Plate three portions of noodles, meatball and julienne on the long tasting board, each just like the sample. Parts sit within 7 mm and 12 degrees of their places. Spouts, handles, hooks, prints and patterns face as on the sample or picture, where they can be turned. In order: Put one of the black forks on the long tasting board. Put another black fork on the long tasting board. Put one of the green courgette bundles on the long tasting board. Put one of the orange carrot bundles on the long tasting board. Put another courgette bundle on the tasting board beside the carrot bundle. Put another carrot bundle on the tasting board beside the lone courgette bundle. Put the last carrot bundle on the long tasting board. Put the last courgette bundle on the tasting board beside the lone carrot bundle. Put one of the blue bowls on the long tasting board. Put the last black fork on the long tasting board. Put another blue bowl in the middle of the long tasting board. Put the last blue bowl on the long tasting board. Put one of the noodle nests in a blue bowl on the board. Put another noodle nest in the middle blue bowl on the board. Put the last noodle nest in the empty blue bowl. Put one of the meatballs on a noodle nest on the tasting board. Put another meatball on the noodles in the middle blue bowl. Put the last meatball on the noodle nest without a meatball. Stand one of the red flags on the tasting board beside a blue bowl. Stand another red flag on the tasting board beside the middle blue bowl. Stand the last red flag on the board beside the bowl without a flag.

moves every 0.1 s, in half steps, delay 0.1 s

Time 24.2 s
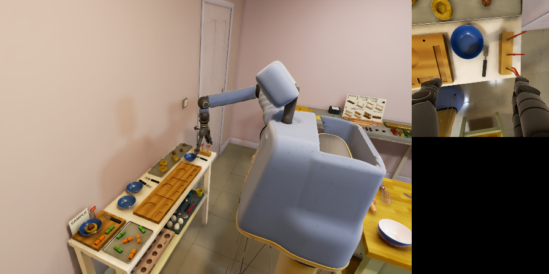C527 R505711625503600506553494584152t500407676i515586682m485586682e603601640

R410486425500496500500t500512501i500494496m500494496
R401488417t500513501i500491497m500491497
R399492413500496500500t500511499i500495497
R402496414498496501500t500508500i500492499m500491499e377476477
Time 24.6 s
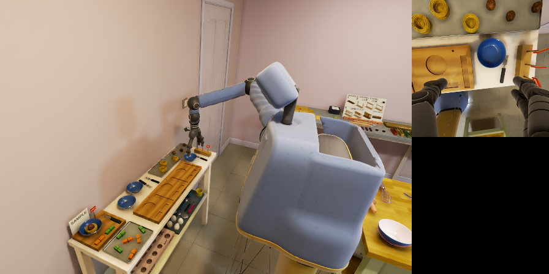C527 R484709609504600506551493585135t500421677i515578679m485578679e578594638

R402496414498496501500t500507499i500490499m500490499
R400494415499496503500t500506500i500489500m500490500
R400498415499494503500t500506500i500489500m500489500
R400500415t500507500i500488500m500488500e387498458
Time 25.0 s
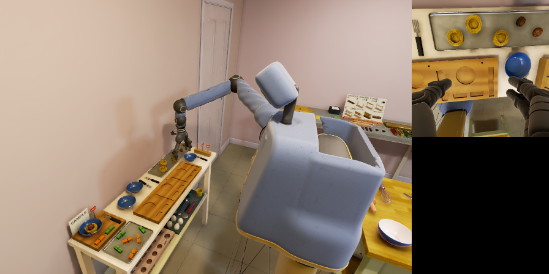C527 R462709591503600506549494587114t500429677i515566678m485566678e551591631

R399504413498496501500t500507500i500488500m500489500e385496450
R400510415498496501500t500508500i500488500m500489500e387502445
R403522416499496503500t500508500i500488499m500488500
R407534418499496503500t500509500i500488494m500488495
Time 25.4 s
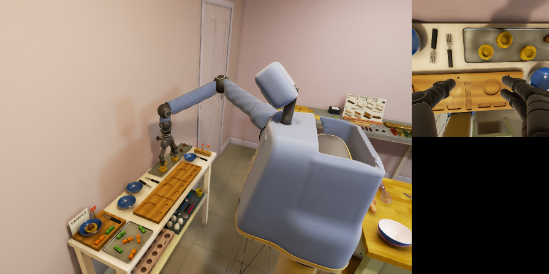C527 R440712573503600505546494589090t500438677i515551678m485551678e526590619

R416556427499496503500t500509500i500488488m500488489e398512432
R426576438501496502500t500509500i500487484m500487483e408516434
R449584455t500509498i500489488m500489487e431540451
R472586474t500512491i500490494m500490493e461566478
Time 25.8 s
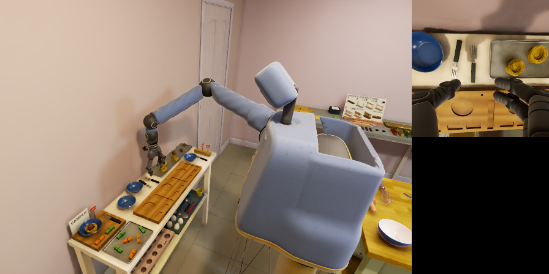C527 R424727560504600505544494590061t500450676i515533662m485533662e506595605

R490568490t500512486i500491498m500491498e484562495
R500548496t500512485i500488500m500487500e497544504
R503524501499500503500t500510490i500494500
Rt500508496i500495500m500495500
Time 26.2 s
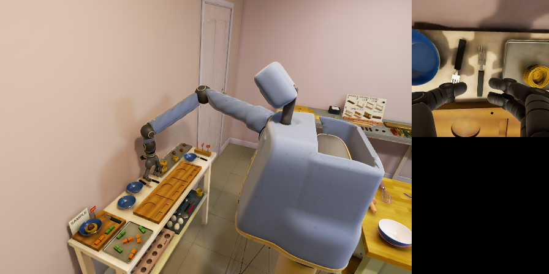C527 R423739559503600505544495590033t500466660i515522660m485521661e503604604

Rt500506499i500496500m500497500
Rt500505500
Rt500507500
Rt500507500
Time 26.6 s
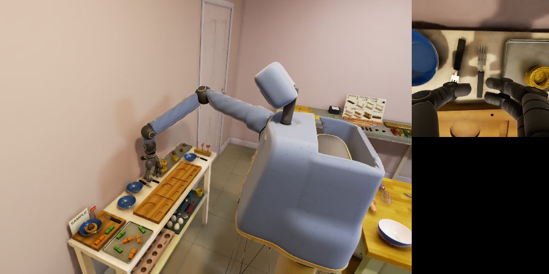C527 R423739559502600505544495590022t500474659i515518660m485518661e503604604

Rt500506500
Rt500500499
Rt500501499i500498499m500498499
Ri500500499m500500499
Rt500503500i500499499m500499499
